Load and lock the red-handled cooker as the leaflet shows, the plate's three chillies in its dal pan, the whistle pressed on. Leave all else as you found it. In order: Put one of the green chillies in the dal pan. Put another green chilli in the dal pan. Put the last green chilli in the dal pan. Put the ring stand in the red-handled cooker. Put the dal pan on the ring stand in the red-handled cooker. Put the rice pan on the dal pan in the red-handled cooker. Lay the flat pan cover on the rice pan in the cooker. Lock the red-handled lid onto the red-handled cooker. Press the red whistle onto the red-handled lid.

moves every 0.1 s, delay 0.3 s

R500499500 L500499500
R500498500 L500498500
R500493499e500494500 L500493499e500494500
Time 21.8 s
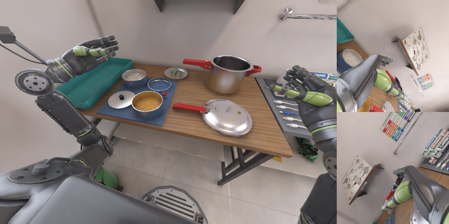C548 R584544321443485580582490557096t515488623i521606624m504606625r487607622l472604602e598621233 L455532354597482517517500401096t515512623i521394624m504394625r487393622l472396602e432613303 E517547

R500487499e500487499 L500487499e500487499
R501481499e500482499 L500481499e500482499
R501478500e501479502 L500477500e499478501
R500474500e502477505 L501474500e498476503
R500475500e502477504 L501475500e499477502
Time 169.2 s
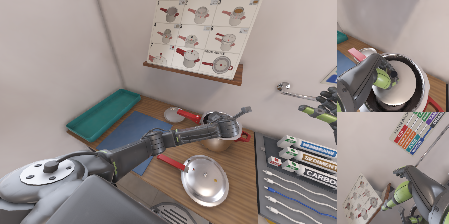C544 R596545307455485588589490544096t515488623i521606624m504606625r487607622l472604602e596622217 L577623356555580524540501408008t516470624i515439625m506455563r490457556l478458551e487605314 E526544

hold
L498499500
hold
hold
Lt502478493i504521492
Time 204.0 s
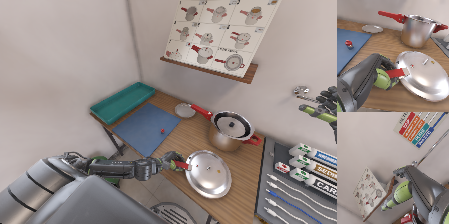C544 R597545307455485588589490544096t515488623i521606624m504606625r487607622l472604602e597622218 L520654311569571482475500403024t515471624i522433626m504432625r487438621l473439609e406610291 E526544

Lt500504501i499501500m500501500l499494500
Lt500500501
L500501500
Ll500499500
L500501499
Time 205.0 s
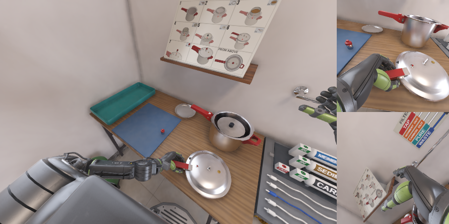C544 R597545307455485588589490544096t515488623i521606624m504606625r487607622l472604602e597622218 L520655311569571482475500403035t515478625i521429626m504428625r487428621l473426609e406610291 E526544

hold
Lt500494500i500506500m500505500r500504500l499505500
hold
Li500506500m500505500r500504500l499505500
Lt499495500i500501500m500505500r500504500l499505500
Lt499500500m500505500r500504500l499505500
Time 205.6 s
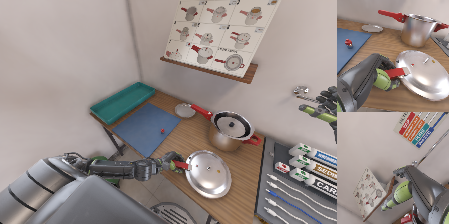C544 R597545307455485588589490544096t515488623i521606624m504606625r487607622l472604602e597622218 L520655311569571483475500403033t516477625i521430626m504429625r487429621l473426609e406610291 E526544

Lm500503500r500504500l499505500
Lt502477492i500515495m501506497r500506500l499505500
Lt505456478i499526490m501511494
Lt509444463i499533485m501516492
Lt508447464i498534484
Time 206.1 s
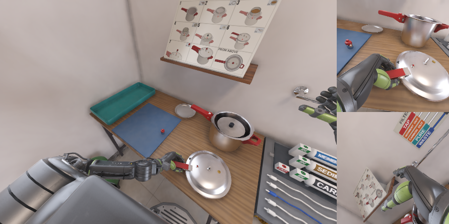C544 R597545307455485588589490544096t515488623i521606624m504606625r487607622l472604602e597622218 L520655311569571482475500403025t515474625i521432626m504435626r487436621l473434609e406610291 E526544

L500499499t508448466i499535484m501517492l498502500
Li499536483
Lt508451469i498535484
Lt506456475i499531487m500514494
Lt505462480i499528489m500512495
hold
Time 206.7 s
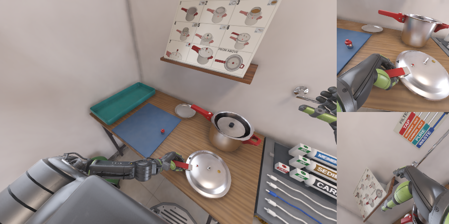C544 R597545307455485588589490544096t515488623i521606624m504606625r487607622l472604602e597622218 L520656311568571482475500403019t515468624i521433626m504436625r487440621l474438609e406610291 E526544

Lt506457476i499531487m501513494
Lt506450468i495535484m501512494l498502500
L500497499t506448465i494536483
L500495499t505453471i497534485m501510495
L500492500l500502500
L500489500i497535484l501501500
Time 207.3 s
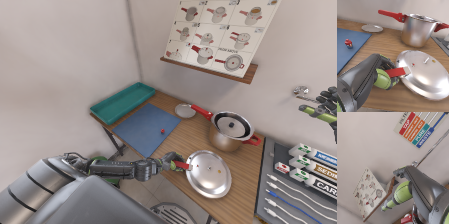C544 R597545307455485588589490544096t515488623i521606624m504606625r487607622l472604602e597622218 L520655311568571482475500403018t517469624i523433626m503439624r487441621l474438609e406610291 E526544

L500485500500500498500t507449466i497537482m502512494e497493505
L500482500500500496500e496492505
L499481500499500495500m501511495
L499482499499500495500
L500485500499500495500
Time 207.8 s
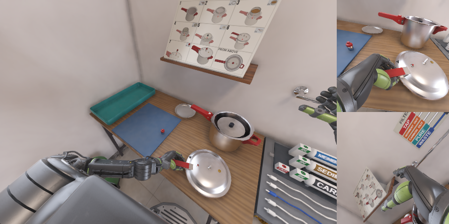C544 R597545307455485588589490544096t515488623i521606624m504606625r487607622l472604602e597622218 L520652310569570482475500403017t517469624i522433626m503440624r487441621l473440609e405609292 E526544

L500489500
L500493499500500497500
L500496499
hold
L500498499500500497500
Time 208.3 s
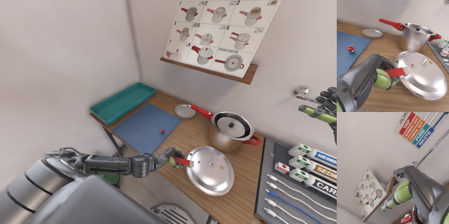C544 R597545307455485588589490544096t515488623i521606624m504606625r487607622l472604602e597622218 L520644311572567481475499403017t517468624i522433626m503440624r487441621l474440609e403606294 E526544

hold
hold
hold
L500489502499502498500
L501478504499504498500
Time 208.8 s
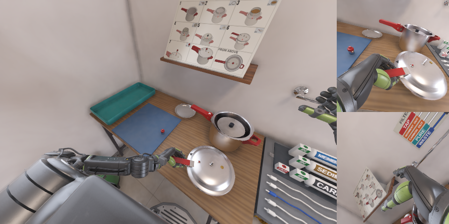C544 R597545307455485588589490544096t515488623i521606624m504606625r487607622l472604602e597622218 L520644310573566481475500403017t516468624i522433626m503440624r487441621l473440609e403606293 E526544

L502466507500506498500
L503460509500508499500t506450466i498538481m502510495
L504456509500508499500
L504455509499507498500
L504455508499506498500
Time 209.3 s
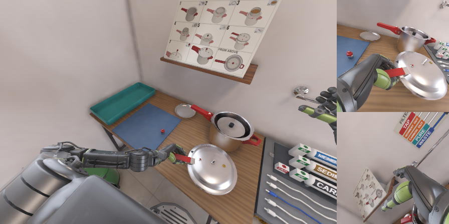C544 R597545307455485588589490544096t515488623i521606624m504606625r487607622l472604602e597622218 L520636312572566477470499405017t516468624i522433626m503440624r487441621l473440609e402601299 E526544

L506456509500505498500
L510459511500505498500
L514465515e515486521
L520477519499500498500e523497520
L525488523499496498500
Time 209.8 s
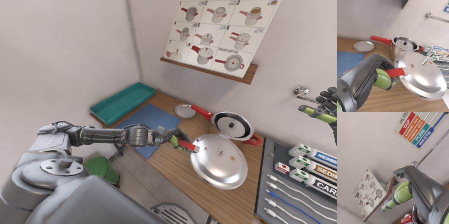C544 R597545307455485588589490544096t515488623i521606624m504606625r487607622l472604602e597623217 L523613317568566468458499409017t516468623i521432626m503439624r487441621l473440609e403587312 E526544

L527496523500494498500
L527501523500494498500
L525503521500495498500t506450467l501501500
L523502519500495498500
L518500515500496498500
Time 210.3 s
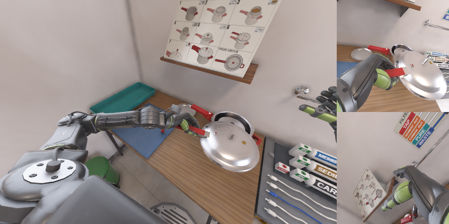C544 R597545307455485588589490544096t515488623i521606624m504606625r487607622l472604602e597622218 L535603328569566469460499408017t516468623i521432626m503439624r487441621l473440609e416587322 E526544

L512499511
L505499506500499498500
L501498501
L499497499500499498500
L499497499
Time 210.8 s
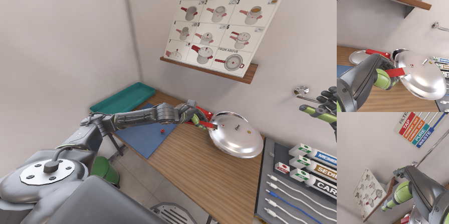C544 R597545307455485588589490544096t515488623i521606624m504606625r487607622l472604602e596622217 L546605338570566474466499406017t515468624i521432626m503439624r487441621l474441609e429593326 E526544

hold
hold
L505497507500499499500m501510496l499500500
L511496516500498500500
L517495526500497502500e524491511
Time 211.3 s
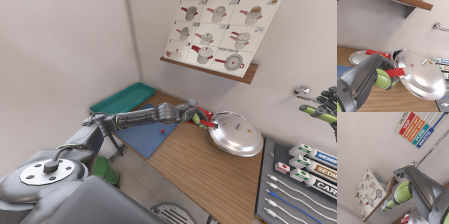C544 R597545307455485588589490544096t515488623i521606624m504606625r487607622l472604602e597622217 L547605339571566475467499405017t515468624i521432626m503439624r487441621l474441609e430593326 E526544

L522495533500496503500
L524495536500496503500
L522498533500496504500
L514504521
L505511508
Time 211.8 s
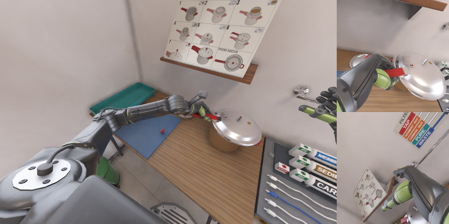C544 R597545307455485588589490544096t515488623i521606624m504606625r487607622l472604602e596622217 L555604352568570478472497404017t515468623i521432626m503439624r487441621l473441609e440590330 E526544

L498512501
L497508500
L495505500
L494503500
L495504500
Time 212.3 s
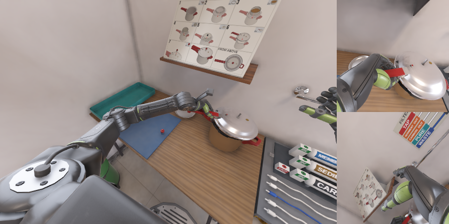C544 R596545307455485588589490544096t515488623i521606624m504606625r487607622l472604602e596622217 L561609360566573480475496403017t515468624i520432626m503439624r487441621l473441609e449590331 E526544

L496506500
L496507500
L497508500
L497508500
L498507499
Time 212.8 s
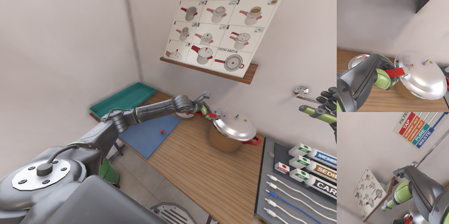C544 R596545307455485588589490544096t515488623i521606624m504606625r487607622l472604602e596622217 L559612360567572480475497403017t515468623i521432626m503440624r487441621l473441609e447592330 E526544

L498505499e501498501
L498503499
hold
L499500499
L499498499
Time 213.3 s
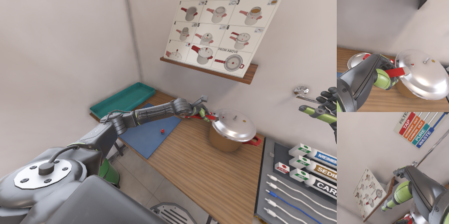C544 R597545307455485588589490544096t515488623i521606624m504606625r487607622l472604602e596622217 L558617360567571480475497403017t515468623i521433626m503439625r487441621l473441609e445594329 E526544

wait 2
L499499499500500499500
L499500499500500498500t507451468i499539481m502511495
hold
L499500500
L499500502500502500500
L500500505500504500500
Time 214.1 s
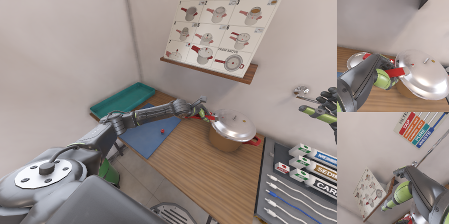C544 R597545307455485588589490544096t515488623i521606624m504606625r487607622l472604602e596623217 L558617360568570480475497403017t515468623i521432626m503439625r487441621l473440609e445594329 E526544

L501501508500506500500
L501501509500508500500
L502501509500509500500
L502500510501508500500
L502500508501507500500
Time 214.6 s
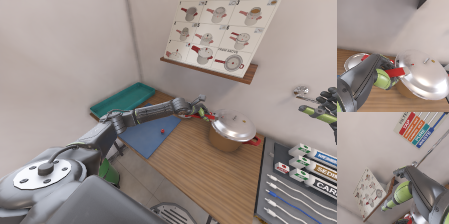C544 R597545307455485588589490544096t515488623i521606624m504606625r487607622l472604602e596623217 L559617363567570476470497405017t515468624i521433626m503439625r487441621l473441609e445592330 E526544

L501500506500506500500
L501500504
hold
hold
L499498500500500498500
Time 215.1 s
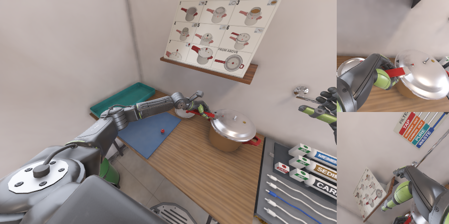C544 R597545307455485588589490544096t515488623i521606624m504606625r487607622l472604602e596623217 L560617367564570467457497410017t516468624i521432626m504439625r487441621l473441609e447588332 E526544

hold
hold
hold
L499498499500500498500
hold
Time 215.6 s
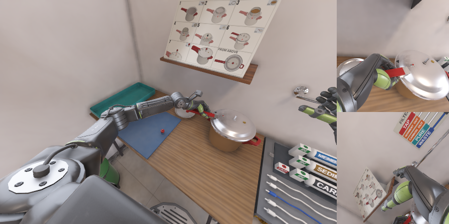C544 R597545307455485588589490544096t515488623i521606624m504606625r487607622l472604602e596622217 L560617368564569466456497410017t516468624i521433626m504439625r487441621l473441609e447589332 E526544

hold
hold
L499498499500500498500
hold
hold
hold
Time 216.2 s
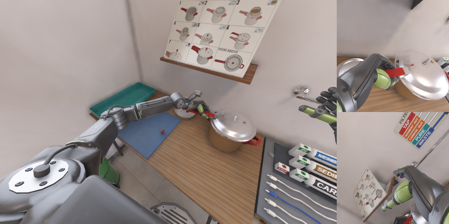C544 R597545307455485588589490544096t515488623i521606624m504606625r487607622l472604602e596622217 L560617367565568466456498410017t516468624i521433626m504439625r487441621l473441609e447589332 E526544

Lt506451469i499539480m501510495l501500499
L499499499500500501500t502469487i499523492m501506498
Lt500497500i500502500m500501500l499500500
Lt500502500i500498500m500498500r500498500l499498501
Lt500503500i500496500m500496500r500495500l499496501
Lt500510499i500492499m500491499r500489500l499488500
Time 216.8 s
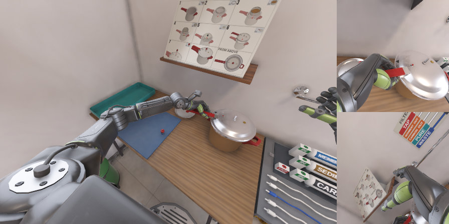C544 R596545307455485588589490544096t515488623i521606624m504606625r487607622l472604602e596622217 L560617367565568466456497410018t516469624i521432626m503439625r487441621l474441608e447589332 E526544

Lt499514499i500488499m501486499r500487500l500482500
Lt499510500i500494499m501486499r500489500l500483499
Lt500504500i500501500m501494500l500490500
L500498499501500501500t500499501m500500501l500499500
L500497499501500504500
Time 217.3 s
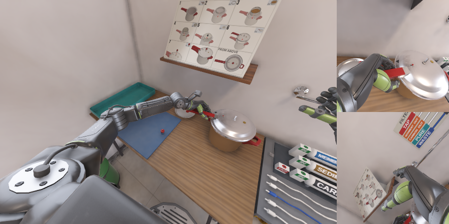C544 R597545307455485588589490544096t515488623i521606624m504606625r487607622l472604602e596623217 L560617367565568466455497410041t515481623i521422625m504427625r487429621l473426609e447589332 E526544

L500494500501500505500t500511500i500489500m500489500r500487500l500491500
L500491501t500524500i500476500m500476500r500479500l499479496
L500491503500502500500t500524500i500477500m500477500r500479500l499480495
L499494506499506499500r500486500
L498496509498509499500r500492500
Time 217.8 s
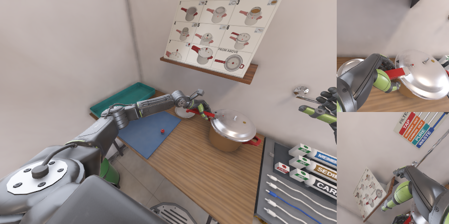C544 R597545307455485588589490544096t515488623i521606624m504606625r487607622l472604602e596623217 L560616368562571467456496410053t515487624i521419626m504419625r487419622l473415609e448588333 E526544

L498497509498509499500i500499500r500496500
L498497508498509499500m500499500
L498497508498509499500
L498497508499509499500
L499497507499508499500
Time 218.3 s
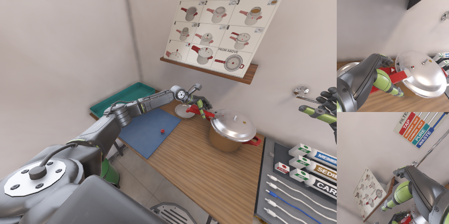C544 R597545307455485588589490544096t515488623i521606624m504606625r487607622l472604602e596622217 L559614371558569457445494417093t515507624i521399625m504400625r487399622l472400604e451585334 E526544

L499497506499507499500
L499498505499506500500
L499498503499504500500
hold
hold
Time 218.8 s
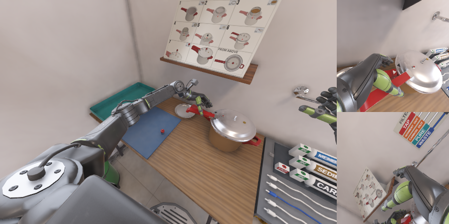C544 R596545307455485588589490544096t515488623i521606624m504606625r487607622l472604602e596622217 L559613375552567447433493427093t515507624i521399626m504399626r487399622l472400604e459585334 E526544

L499499499
hold
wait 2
L499501499t500501500i500499500m500499500r500499500l500499499
L499504500499500501500
L499507500497500502500
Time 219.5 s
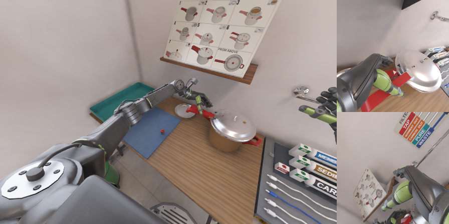C544 R596545307455485588589490544096t515488623i521606624m504606625r487607622l472604602e596622217 L559613376550567445431493428093t515507624i521399626m504399626r487399622l472400604e461584334 E526544

L499508500497500503500
L499508500497500503500
L498508501497500503500
L498506501498500503500
L499505500499500502500
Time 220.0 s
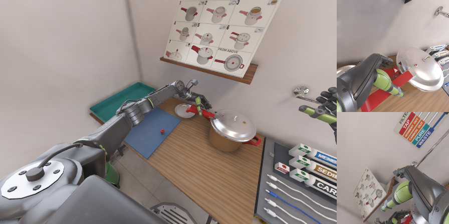C544 R596545307455485588589490544096t515488623i521606624m504606625r487607622l472604602e596622217 L558617376548566442431488429095t515508624i521398626m504399626r487398622l473402605e464584334 E526544

L499504499499500501500
Lt497498501l498496498
L498503499t496497501l497496498
Lt497499500i500505500m500504500r500505500l498501501
Lt497499500l498501501
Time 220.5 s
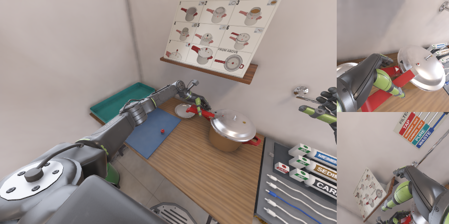C544 R597545307455485588589490544096t515488623i521606624m504606625r487607622l472604602e596623217 L558619377546566440432483429096t517510624i521398626m504399626r487398622l474401605e467583334 E526544

Lt498500500m500504500l499501501
Lt498490503i500500501m501500500r500503500
L498501499t498469504i499510502m500505500l499501501
Lt500445500i499524502m500511500
Lt502431489i499533499m500516499l499502501
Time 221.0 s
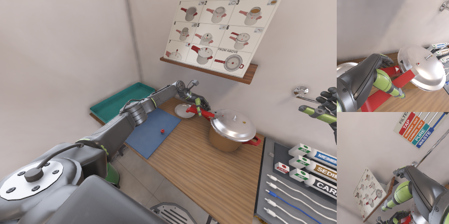C544 R597545307455485588589490544096t515488623i521606624m504606625r487607622l472604602e596623217 L558619377545566440432483429094t517512623i521403626m504403625r487403622l473400605e467583334 E526544

Lt502445486r500509501l499504502
Lt497516499i501500498m499511501r500520501l499514504
Lt498530498i501487497m499509500r500513500l500516504
Lt497546496i501472497m499495501r500499500l499504502
Lt499532497i500477499m499486500r501490499l498495498
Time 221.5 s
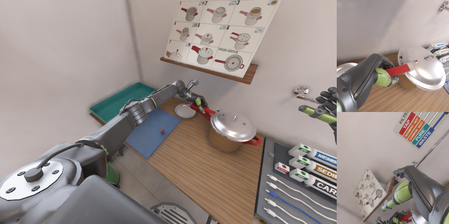C544 R597545307455485588589490544096t515488623i521606624m504606625r487607622l472604602e596623217 L558619377545566440431483429031t517465625i520427627m505411625r487406622l473402606e468583334 E526544

Lt500506500i500495500m499492500r501496499l499500500
Lt501495501i500502500m500496499r500497499l499499499
hold
Lt500498500l499494498
L499498498t500499500i500501500r500502500l499497499
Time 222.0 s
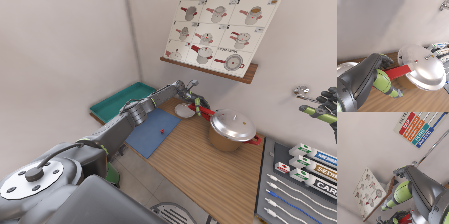C544 R596545307455485588589490544096t515488623i521606624m504606625r487607622l472604602e596622217 L558619377545566440432483429083t515504624i521406625m503407626r488408622l473411609e467583334 E526544

L500498499t500485501i500509501m500504500r500503500
L500498501t501468498i500518500m500509499r500506500l500502501
L501498501t503451490i499526498m501515498l500502501
L502498501t505450481i499530494m501520497r500506500l500502501
L502498502t499517501i500492500m500501501l499500500
